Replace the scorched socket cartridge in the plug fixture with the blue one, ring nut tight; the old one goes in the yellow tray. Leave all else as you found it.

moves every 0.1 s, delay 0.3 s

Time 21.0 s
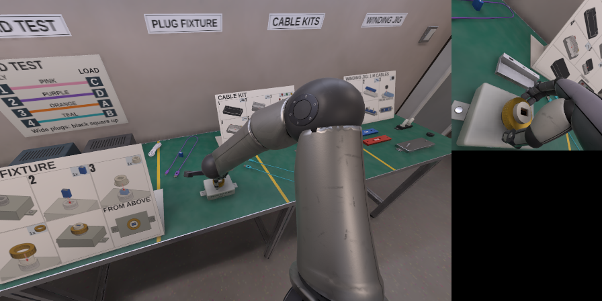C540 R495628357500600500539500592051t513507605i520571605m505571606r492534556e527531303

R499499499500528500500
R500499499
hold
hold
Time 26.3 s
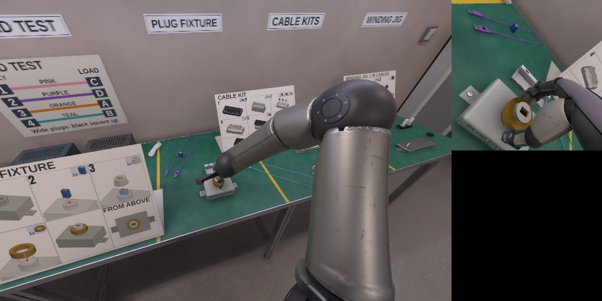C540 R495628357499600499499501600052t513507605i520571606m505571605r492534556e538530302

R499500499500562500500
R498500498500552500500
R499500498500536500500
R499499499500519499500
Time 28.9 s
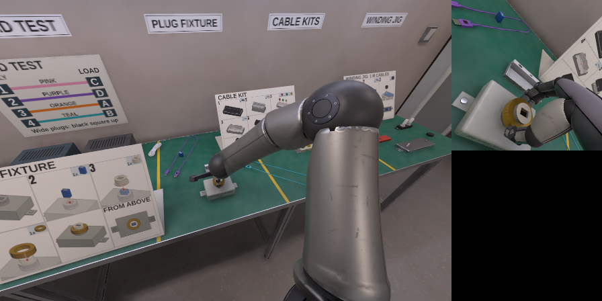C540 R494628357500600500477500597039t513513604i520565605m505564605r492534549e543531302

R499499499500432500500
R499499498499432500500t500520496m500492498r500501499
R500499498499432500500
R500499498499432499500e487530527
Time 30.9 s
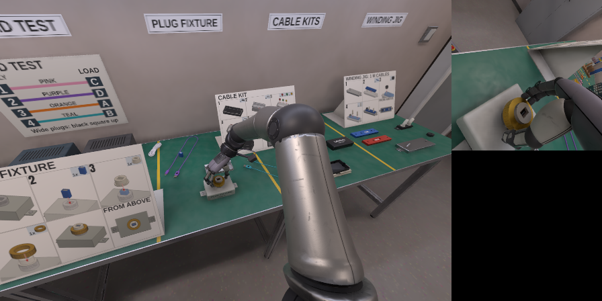C540 R495628357500600500409500458052t513507604i520571606m505571605r492534554e532541312

R500499499500568501500
R501499500501568500500
R501500499501567500500
R501500498500566499500
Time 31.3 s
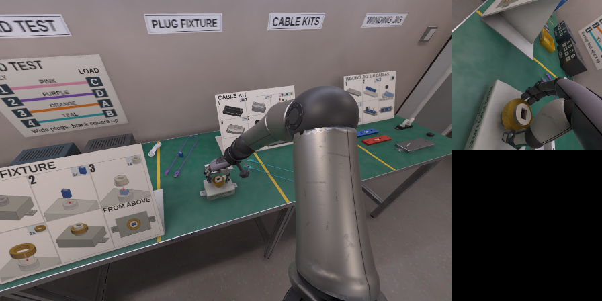C540 R494628357500600500405500532052t513507604i520571606m505571605r492534555e536531304

R501499498500565500500e520510507
R501498500500566499500
R500498500501567499500
R499499500501568499500
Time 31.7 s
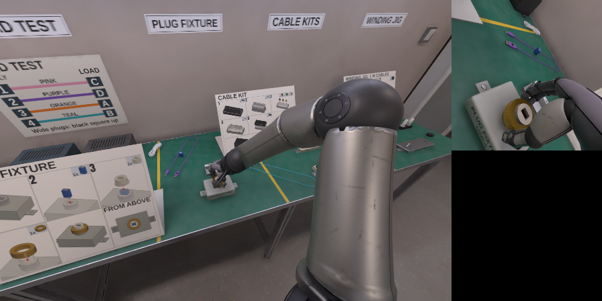C540 R494628357500600499458500591052t513507604i520571606m505571605r492534555e545531302

R499499500501568499500
R500500500501567500500
R499500499500563500500
R499500498500553500500
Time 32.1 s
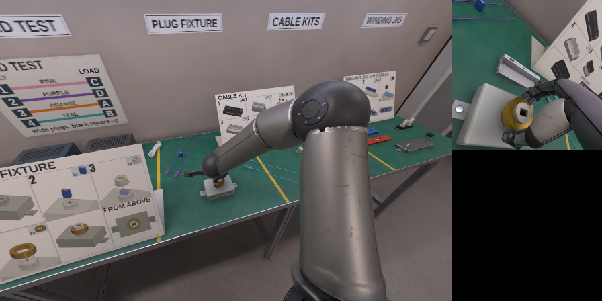C540 R495628357500600500537500593052t513507604i520571606m505571605r492534555e532531304

R498499498500538499500
R499499498500521499500
hold
R500499499
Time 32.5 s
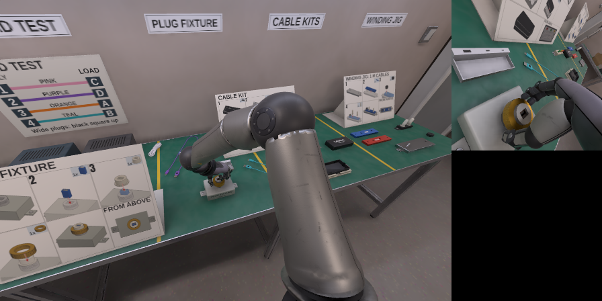C540 R495628357500600500587500550052t513507604i520571606m505571605r492534555e521537307

hold
hold
Rt500508500i500493500m500492500
Rt500512500i500489500m500488500
Rt500502500i500500499m500499500
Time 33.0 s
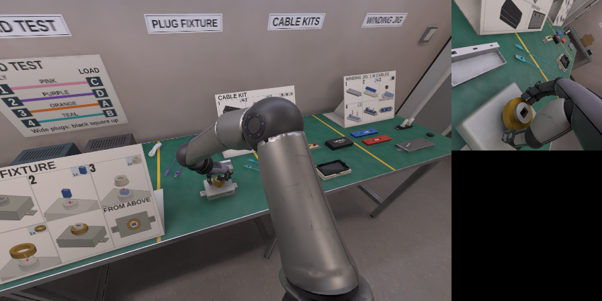C540 R495628357500600500590500543052t513507604i520571606m505571605r492534555e519538308

Rt500506499i499499499m500499499r500500499
Rt501514498i499496499m500496498r500500497
Rt501519497i499492499m500492498
R500499499500494500500
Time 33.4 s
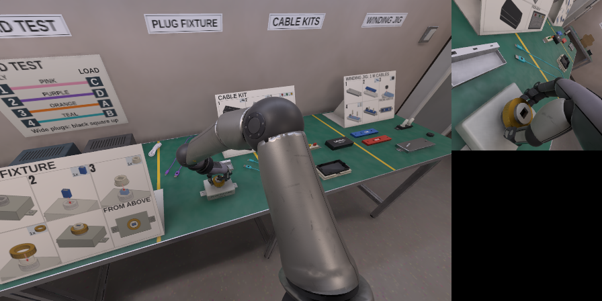C540 R495628357500600500590500543043t513511605i520567605m505567605r492534555e519538308

R500499500500483500500t501519496i499490499m500490498r500500498
R501499500500467500500r500500498
R501499500500451500500r500500498
R500499500500439500500i500491499r500500498
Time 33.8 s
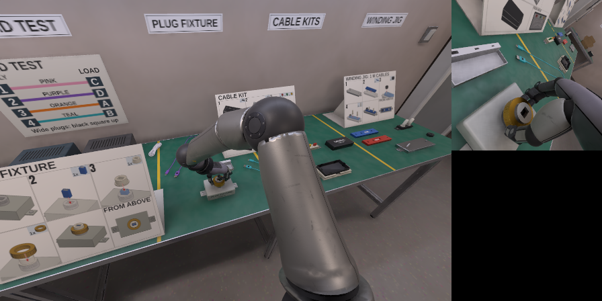C540 R495628357500600500587500549040t513514604i520566605m505566605r492534552e520537307

R500499499500433500500
R500499499500432500500i500492499m500493498r500501498
R500499499500432500500
R500499499500434500500
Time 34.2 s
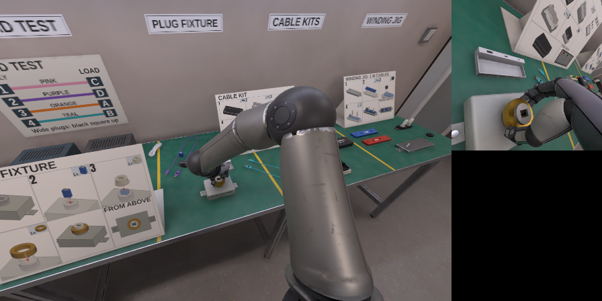C540 R495628357500600500539500592039t513512604i520564605m506564605r492534549e532532305

R499499499500438500500
R499500499500443500500t500520496m499492498r500501499
R498499500501442500500e464488493
R498498500501438500500
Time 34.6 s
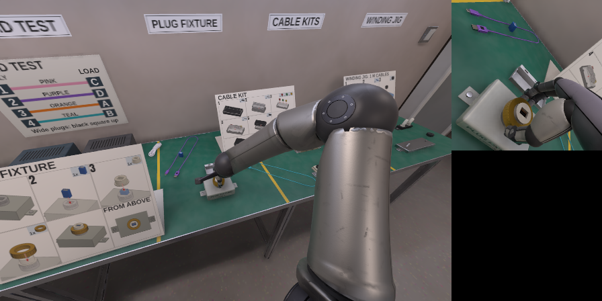C540 R494628357500600500462500593039t513513604i520565605m506565605r492535548e546532302

R499499500500434500500
R500499500499432499500
R500499500499432499500e487527525
R500499499500433499500
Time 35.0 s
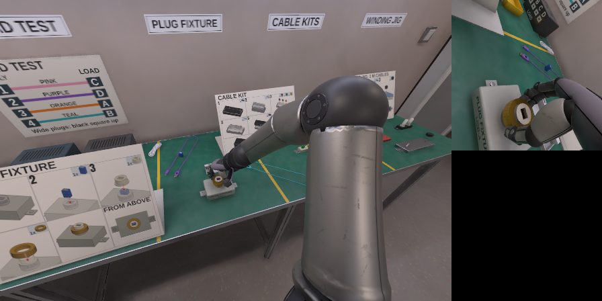C540 R494627357500600501410499544039t513512604i520564605m505565605r492536547e536530302

R500499499500440499500
R500499500500451500500t500517497i499493499m500493499
R500499500500468500500t500507499i500497499m500497499e488518512
Rt500499500i500501500m500501500
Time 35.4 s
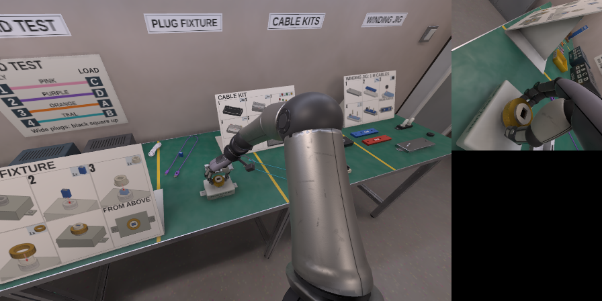C540 R495627357500600501406500466039t513513604i520564605m505565605r492536547e532539310

Rt500498500i500501500m500501500
Rt500497500i500502500m500502500
Rt500496500i500503500m500504500
Rt500496500i500505500m500505500r500499503
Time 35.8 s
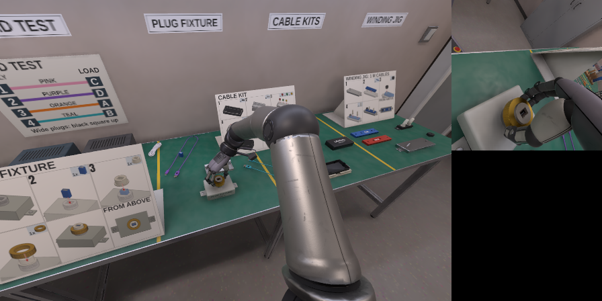C540 R495627357500600500419500442043t513511605i520566605m505567605r492536547e529544313

Rm500503500r500498505
R499499499500501500500i500502500r500498505
R499499499500510500500t499500500r500499505
R499499499500523500500
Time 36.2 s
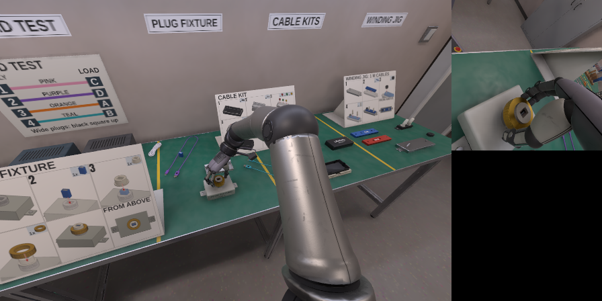C540 R495627357500600500419500442051t513507605i520571605m505571605r492535550e529544313

R500499498500540500500
R500499498500555500500r500500501e513472479
R500499498500564500500
R500499499500567500500
